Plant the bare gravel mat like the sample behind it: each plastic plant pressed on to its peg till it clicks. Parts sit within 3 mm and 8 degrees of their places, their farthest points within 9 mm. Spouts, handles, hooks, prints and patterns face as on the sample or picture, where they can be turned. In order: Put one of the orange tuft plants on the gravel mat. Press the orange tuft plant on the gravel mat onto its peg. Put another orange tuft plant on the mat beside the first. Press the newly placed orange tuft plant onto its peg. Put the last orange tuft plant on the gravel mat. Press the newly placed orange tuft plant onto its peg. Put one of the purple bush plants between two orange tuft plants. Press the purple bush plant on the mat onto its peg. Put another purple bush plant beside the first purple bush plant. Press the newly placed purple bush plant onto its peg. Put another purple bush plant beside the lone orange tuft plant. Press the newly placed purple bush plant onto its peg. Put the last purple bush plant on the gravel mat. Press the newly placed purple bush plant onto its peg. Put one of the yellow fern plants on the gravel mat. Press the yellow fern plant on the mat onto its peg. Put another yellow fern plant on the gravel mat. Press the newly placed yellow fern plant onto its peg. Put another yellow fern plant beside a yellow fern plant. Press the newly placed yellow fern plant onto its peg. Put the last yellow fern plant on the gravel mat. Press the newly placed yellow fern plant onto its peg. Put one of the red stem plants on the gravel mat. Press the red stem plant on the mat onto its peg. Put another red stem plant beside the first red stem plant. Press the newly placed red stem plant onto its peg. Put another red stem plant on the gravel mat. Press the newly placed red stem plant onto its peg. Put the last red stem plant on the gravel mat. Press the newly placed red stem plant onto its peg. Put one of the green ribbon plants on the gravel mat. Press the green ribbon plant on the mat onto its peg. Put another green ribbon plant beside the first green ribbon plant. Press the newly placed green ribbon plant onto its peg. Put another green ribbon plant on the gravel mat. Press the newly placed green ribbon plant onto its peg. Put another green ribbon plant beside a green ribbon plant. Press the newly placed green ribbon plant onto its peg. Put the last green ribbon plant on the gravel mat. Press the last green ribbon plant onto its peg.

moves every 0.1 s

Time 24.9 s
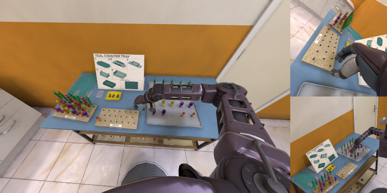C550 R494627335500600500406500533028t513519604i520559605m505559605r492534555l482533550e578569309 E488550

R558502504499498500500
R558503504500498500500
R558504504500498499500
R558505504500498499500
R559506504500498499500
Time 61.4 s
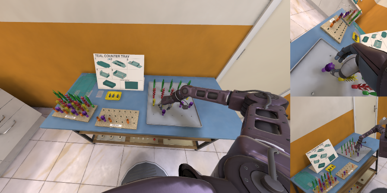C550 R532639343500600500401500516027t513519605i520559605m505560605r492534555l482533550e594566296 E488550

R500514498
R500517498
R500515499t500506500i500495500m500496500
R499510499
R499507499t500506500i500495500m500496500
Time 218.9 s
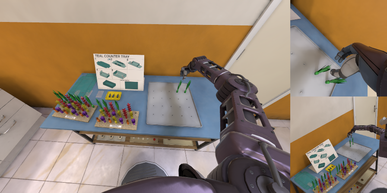C550 R571617400500600500498500600028t513519605i520559605m505559606r492534556l482533550e578563310 E488550

hold
hold
R499507498
R498515498
R498518498
R499516498t499505500i500495500m500494500
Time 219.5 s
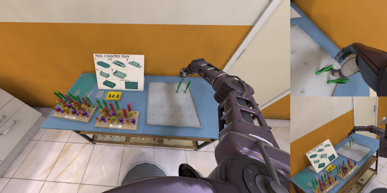C550 R570621400500600500498500600028t513519605i520559605m505559606r492534556l482533550e577566311 E488550

R500511498
R499507498t500505500i500495500m500494500
R499502499t500505500i500495500m500495500
Rt500503500i500497500m500499500
Rt500505498m500497498r500500499l500500499
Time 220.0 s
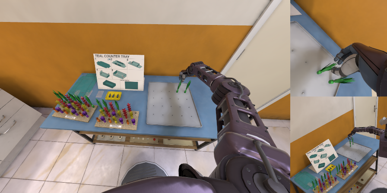C550 R571625400500600500498500600016t513524605i520553606m505553606r492534556l482533550e576568311 E488550

R499498499t501510496i499497498m500495497r500500497l500500498
R499492498t501513496i499495498m500494497l501500498e504493500
R497483497l501500498
R490475493500499500500i499494498m500494498r500500498l501501498
R480470489500497500500r500500498
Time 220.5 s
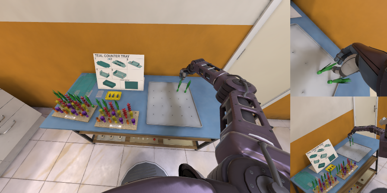C550 R569619399500600500498500600012t513527604i520553605m505552605r492534553l483533548e578563310 E488550

R467467483500495500500r500500498l500500498
R458468479500493500500r500500498l500500498
R453470476500492500500
R451472475500492500500m499494498r500500498l500500498
R450474475500492500500e503487498
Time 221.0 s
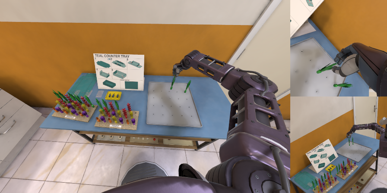C550 R550605390501600500487500599011t513528604i520552604m506551605r492534550l482534545e584557307 E488550

R450476475500492501500t500511497r500501498l500501498
R448477474499492501500
R448478474499492500500
R448480474500492500500
R448481474500491500500r499501499
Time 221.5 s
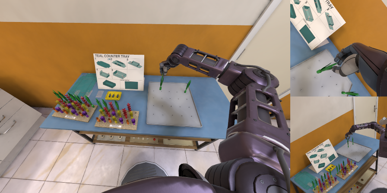C550 R526594378500600500474500597011t513528604i520552604m505551605r492535548l482535543e581553309 E488550

R448483473499491500500
R447483473499491500500e480489512
R446484473500492501500e477489513
R445486473500491501500e474487513
R446489473500491500500e470483513
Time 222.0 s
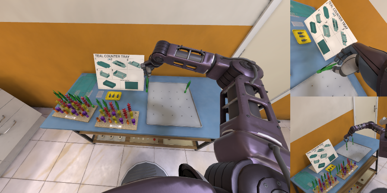C550 R500587365500600500460500592011t513528604i520552604m505551605r491536547l482535543e571548315 E488550

R447491473500491500500e469484512
R446493473500492500500e466483511
R446498473500492500500e463485510
R448503474500492500500e462491509
R452510475500492500500e463501508
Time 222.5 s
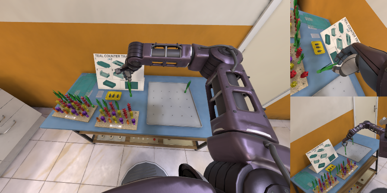C550 R474585353500600500448500585011t513528604i520552604m505551605r491536547l482535543e554541321 E488550

R461518479500493500500e471508506
R471526485500495500500
R483536491t499510497r500501499
R491543495500499501500
R497546498
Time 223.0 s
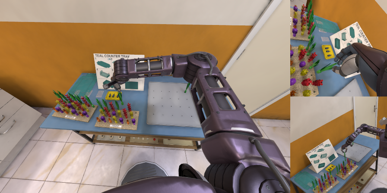C550 R462599347500600500442500581011t512528604i520552604m505551605r491536547l482535543e543548323 E488550

R499544498
R500537498
R500530498
R500521499
R499514499
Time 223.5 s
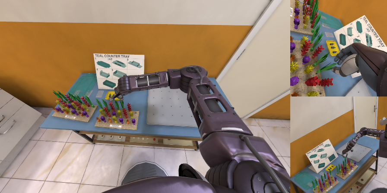C550 R462616347500600500442500581012t512527604i520552604m505551605r491536547l482535543e543560323 E488550

R499507499
hold
Rt500513496i499495499
hold
hold
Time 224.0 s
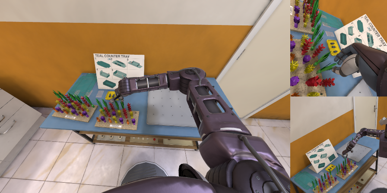C550 R462618347500600500442500581013t512526604i520553605m505552605r491536547l482535543e542561323 E488550

hold
R501501498
R502503497
R501506497
R500508498
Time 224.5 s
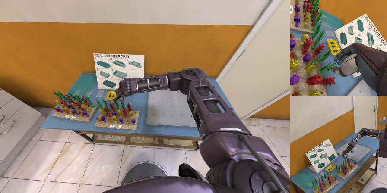C550 R462619346500600500442500581013t512526604i520553605m505552605r491536547l482535543e543562323 E488550

R499506499
R499503499
hold
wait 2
R499501499t500506498i500497499m500497498
R498502499t500501500i500499500m500499500
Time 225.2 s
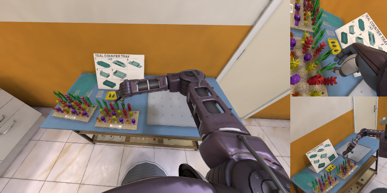C550 R462621346500600500442500581013t512526604i520553605m505552605r491536547l482535543e543563323 E488550

R498501499t500498500i500502500m500502500
R497498499t500496500i500505500m500504500
R498494499t500493500i500508500m500508500r500500501l500500501
R499489499t501503499i500499500m501499499r500497509l500498507
R500485498t501510498i499494499m500494499r500498507l500498506
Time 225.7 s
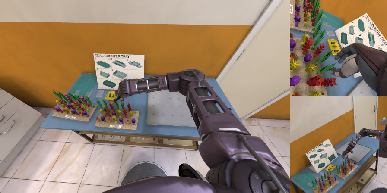C550 R462619346500600500442500581024t512521605i520559605m505558605r491535549l482534544e542562323 E488550

R500484497t501506500i500496500m500495500r500498507l500499506
R499488497t500503500i500496500m500496500
R499493498t500501501i500497501m500496501
Rt500502500i500496500l501500500
R499500499t500503500i500495500m500496500
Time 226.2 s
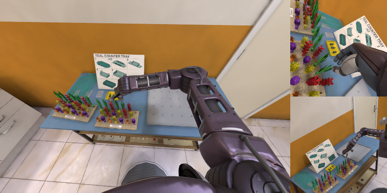C550 R462615346500600500442500581008t513529604i520551606m505549606r491533556l482533550e543560323 E488550

R499502499i500498499m500498499
R499504499t500507498i499496499m500496498r500501498l500500499
R499507499t500501500i500499500m500499500r500501500l500499500
R499510499t500505498i500497499m500497499r500500499l500500499
R499512499t501508497i500496498m500496498r500500498l500500498
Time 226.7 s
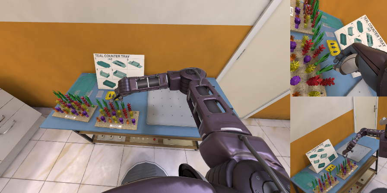C550 R462617346500600500442500581000t513533603i520547605m505544604r492534555l482532550e543561323 E488550

R500514498t500499500i500501500m500502501r500500501l500501500
R500513498t500503499i500499500m500500501r500500499
R500513499499500499500r500500499l500500499
Rt501502500
Rr500500498l501500498
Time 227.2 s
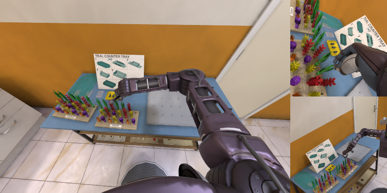C549 R461618347499600501441499581000t512535602i520546604m505543602r492534553l482533548e542562324 E488550

hold
R500509500
R500502500i499499500r500501498l500501499
R501495501t501500500i499501500m500502501r500501499
R503487501t500494501i500506501m500508502r500500501l500500501e504488501
R511478504500502500500t500486502i501512501m500514502r500499503l500499502
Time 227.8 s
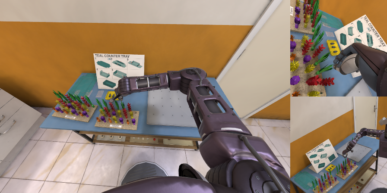C550 R462616346500600500441500581000t513535603i519547605m505546604r492534551l482534547e543560323 E488550

R522474507500505500500t500485502i501513501m500514502l500499503
R535475513500508500500
R545479518500510500500t500494500i500504500r500500502
R551484521500511500500e541487491
R554488522500512500500
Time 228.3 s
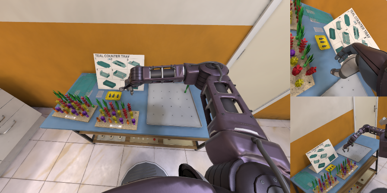C550 R480605353500600500453500588027t513520604i520559605m505559606r492533555l482533550e558553321 E488550

R554491522500512499500
R554493522500512499500
R554495522500512500500
R554497522500512500500e532498484
R555498522500512499500e529498484
